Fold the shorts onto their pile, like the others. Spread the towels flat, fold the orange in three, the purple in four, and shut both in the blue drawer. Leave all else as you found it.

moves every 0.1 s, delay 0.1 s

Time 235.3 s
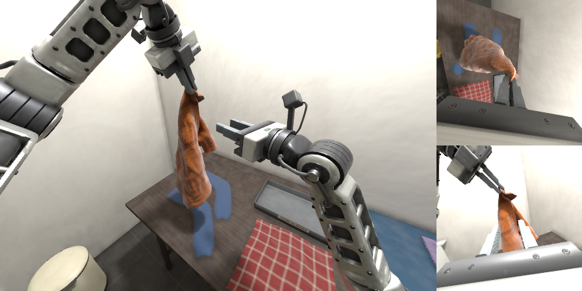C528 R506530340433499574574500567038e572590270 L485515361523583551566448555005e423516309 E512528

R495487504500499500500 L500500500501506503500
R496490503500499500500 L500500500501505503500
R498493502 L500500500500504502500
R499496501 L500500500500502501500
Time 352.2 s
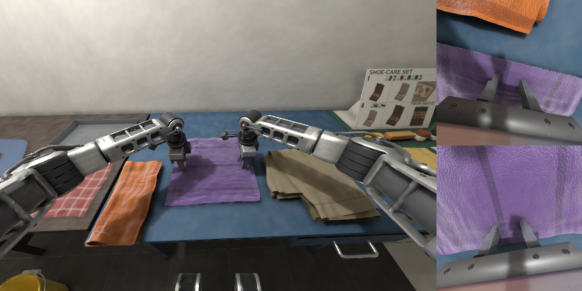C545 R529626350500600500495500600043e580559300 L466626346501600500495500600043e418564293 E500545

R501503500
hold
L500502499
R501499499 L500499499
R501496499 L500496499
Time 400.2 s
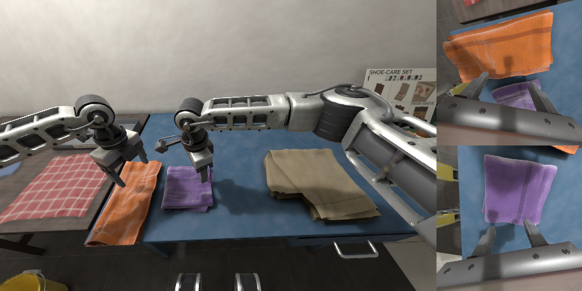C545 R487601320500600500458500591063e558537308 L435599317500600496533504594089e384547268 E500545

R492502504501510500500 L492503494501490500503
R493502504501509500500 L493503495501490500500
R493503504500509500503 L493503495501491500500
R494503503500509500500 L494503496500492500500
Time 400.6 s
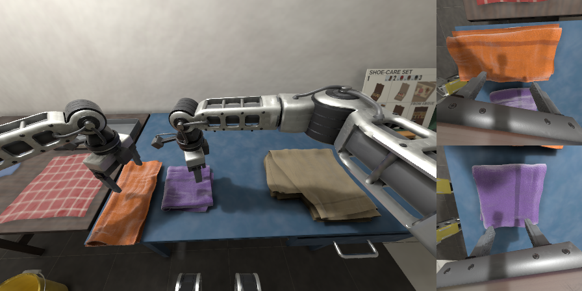C545 R484602321500600500471500596066e554538308 L432600315500600498519502598092e381546264 E500545

R494503503500508500500 L494504496500492500504
R494503503500507500500 L494504496501492500500
R495503503500507500503 L494504496501493501500
R496503503500507500500 L495504497501494501500
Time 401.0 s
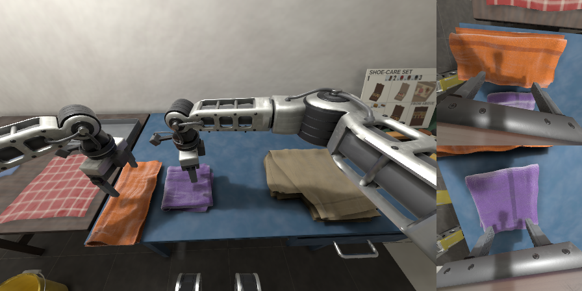C545 R482603323500600500483500598069e552539308 L429602313500600499508501600096e380545261 E500545

R496503502500506500500 L496505497501494500503
R496503502500505500500 L496505497500495500500
R496503501500504500500 L497504498500496500500
R497504501500504501500 L497504498500496500500
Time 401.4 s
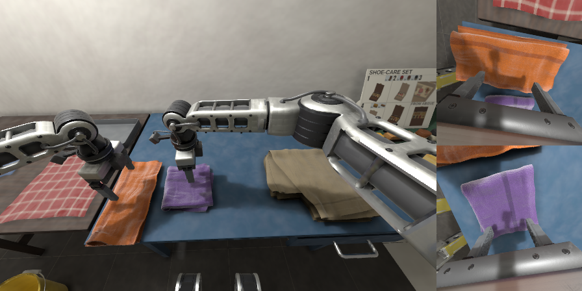C545 R480604323500600500491500600069e549540307 L428604312500600499500501600099e379545259 E500545

R498504501501503501500 L497505498500496500500
R498504501500502500500 L498505499
R498504501500502500500 L499505499501498500500
R499504501 L499506499
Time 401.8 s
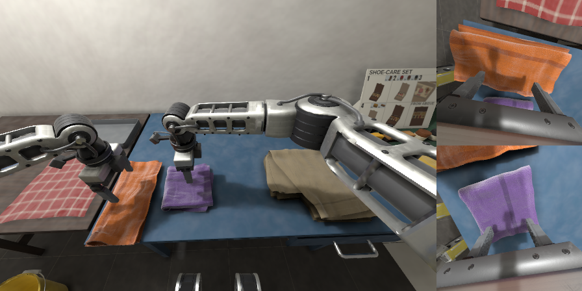C545 R479606324500600500494500600069e549541307 L427605311500600499496501600099e379545258 E500545

R500505500500501500500 L499506499
R500507500 L500508500
R499509500 L500510501
R500512500 L500514500
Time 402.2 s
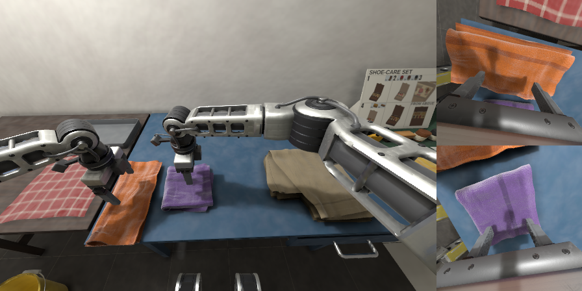C545 R479608324500600500496500600069e548542307 L427609311500600500495500600099e379546258 E500545

R500516500 L500517500
R500518500 L500518500
R500517500 L500518500
R500517500 L500518500
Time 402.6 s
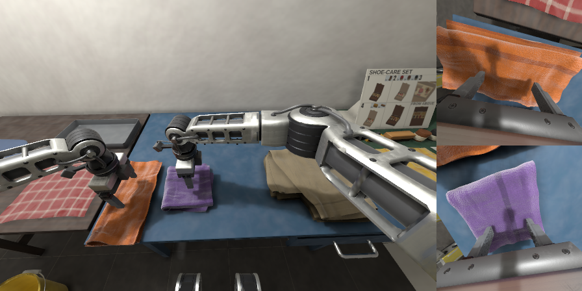C545 R479616324500600500496500600069e547546306 L427617311500600500495500600099e380549258 E500545

R500516500 L500516500
R500514500 L500514500
R500512500 L500512500
R500509500 L501509500
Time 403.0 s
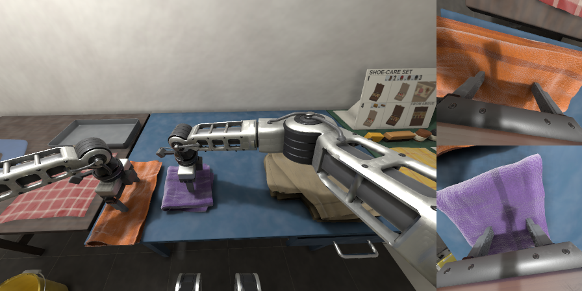C545 R479622324500600500496500600069e547549305 L427623311500600500495500600099e380551258 E500545

R500506500 L500506500e501500502
L500504500e500498502
hold
R500502500
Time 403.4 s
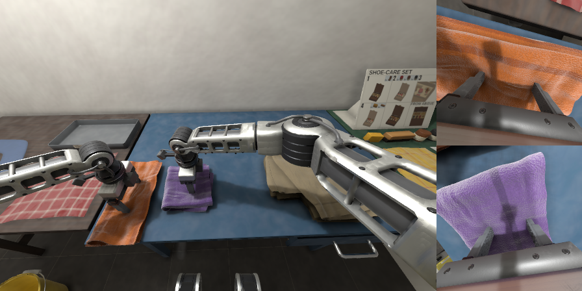C545 R479623324500600500495500600069e546550305 L427625311500600500495500600099e380551259 E500545

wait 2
R502502499 L502502500
R505502497 L504502499
R508502495 L508502499
R511502493 L511502498
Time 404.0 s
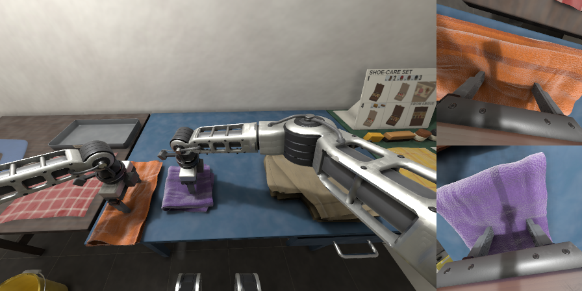C545 R480623323499600500495500600069e548550305 L428625311500600500495500600099e381551260 E500545

R513502492 L513502498
R515502491 L515502497
R516502491 L516502497
R516502491 L516502497
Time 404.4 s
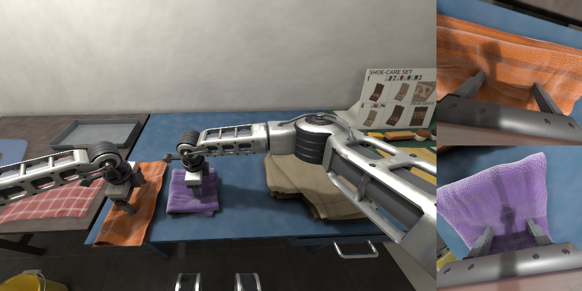C545 R486623320499600500495500600069e554550306 L434625310500600500495500600099e383553262 E500545

R515502491 L515502498
R515502491 L515502498
R515502492 L514502498
R513502493 L512502498
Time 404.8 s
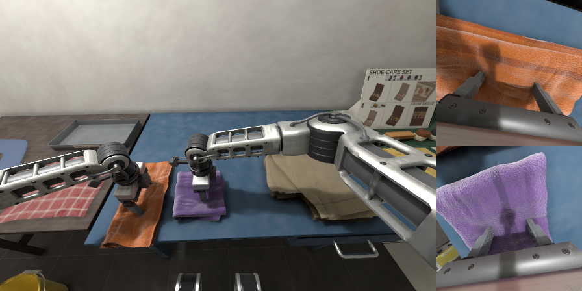C545 R491623316499600500495500600069e561549306 L439625310500600500495500600099e385556265 E500545

R510502495 L510502498
R507502496 L507502498
R505502498
L502502499
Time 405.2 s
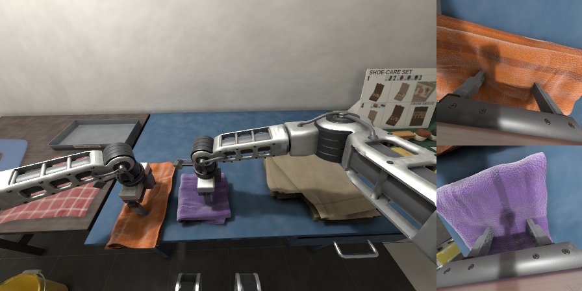C545 R494623315499600500495500600068e563549306 L442625309500600500495500600099e386557266 E500545

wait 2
R504502498 L504502499
R507502496 L507502499
R510502494 L510502498
R513502493 L512502498
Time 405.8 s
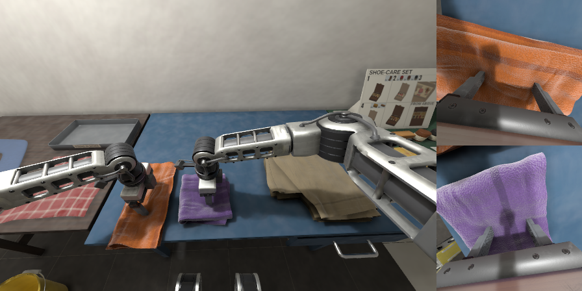C545 R496623314499600500495500600068e566549306 L444625309500600500495500600099e387558267 E500545

R515502491 L515502497
R517502490 L518502497
R518502489 L518502497
R519502489 L518502497
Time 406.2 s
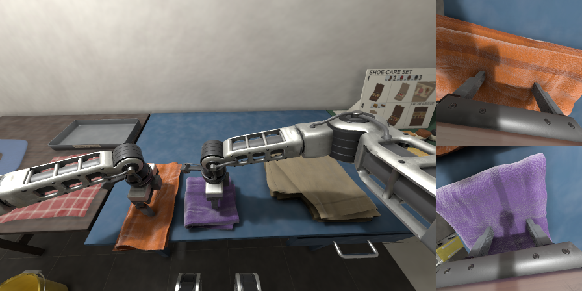C545 R501623310499600500495499600069e572548305 L450625308500600500495500600099e390560271 E500545

R519502489 L518502497
R518502489 L518502497
R518502489 L518502498
R518502489 L518502498
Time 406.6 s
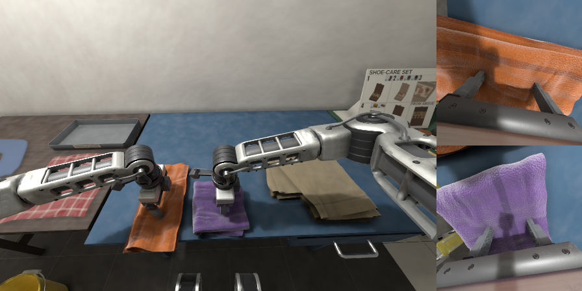C545 R508623306499600500495499600069e577548304 L456625308500600500495500600099e393563273 E500545

R518502489 L518502497e511504510
R518502489 L517502497
R518502489 L517502497
R518502489 L517502497
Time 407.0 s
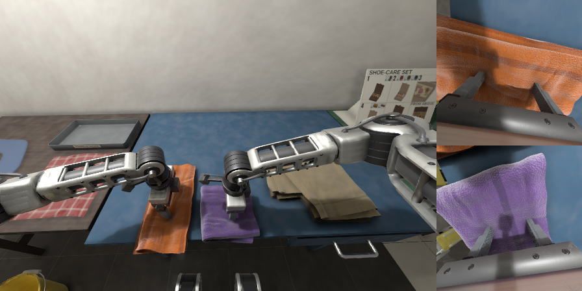C545 R516624301499600500495500600069e586547301 L464625307500600500495500600099e399565278 E500545

R517502490 L516502497
R515502491 L514502498
R511502493 L511502498
R508502495 L508502499
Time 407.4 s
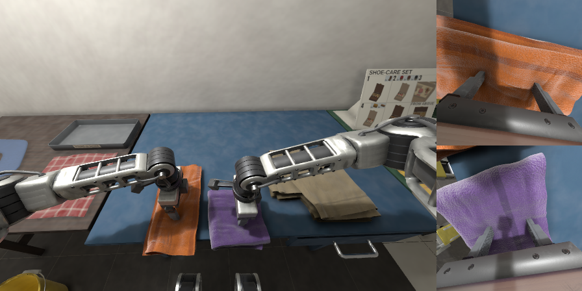C545 R522624297499600500495500600069e591547299 L470625306500600500495500600099e403567281 E500545

R506502497 L504502499
hold
hold
hold
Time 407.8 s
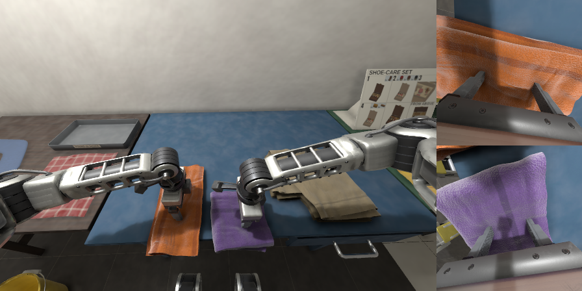C545 R523624297499600500495500600069e592547299 L471625306500600500495500600099e404568281 E500545

R501497499 L501498499
R501492499 L501493499
R501487500 L501487500
R501481501 L500481500
R501478500e501484502 L499478500
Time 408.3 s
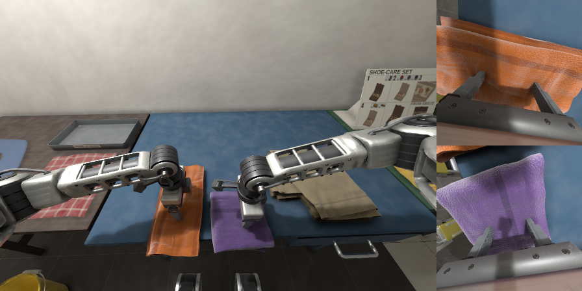C545 R523620296500600500495500600069e593545299 L472622305500600500495500600099e403567281 E500545

R502477500500500500497 L498477500500500500495
R506478500 L495477500
R511479500500500500494 L491477500500500500491
R517480501 L486478500
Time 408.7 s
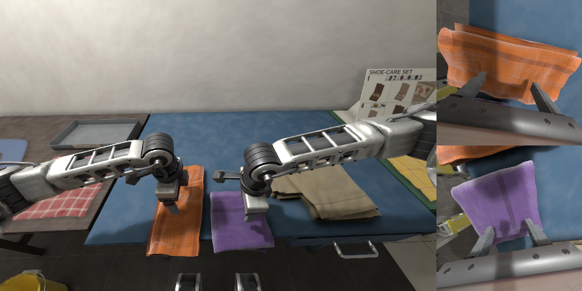C545 R525609296500600500495500600060e596537298 L470610305500600500495500600085e401562283 E500545

R520481501500500500494 L483480499499500500490
R522484501 L482483499
R521487501500500499496 L482486499500500500495
R517491501 L485490499
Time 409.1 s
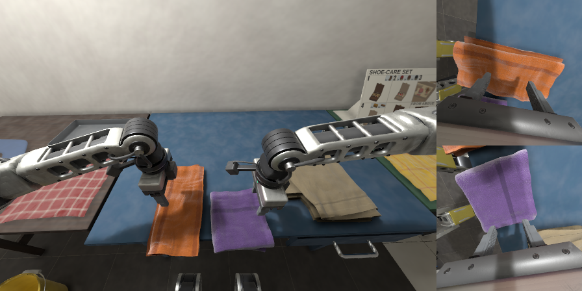C545 R534602297500600500496500600050e606533292 L463602305500600500495500600070e395557279 E500545

R512494501 L490493500
R507497500 L495496500
hold
hold
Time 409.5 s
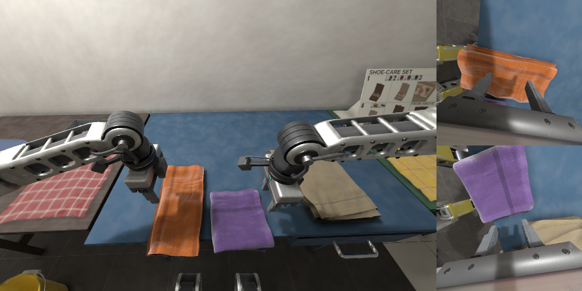C545 R538599297500600500495500600050e609532289 L459599305500600500495500600070e393555278 E500545

hold
B499500502
B497500508
B495500517
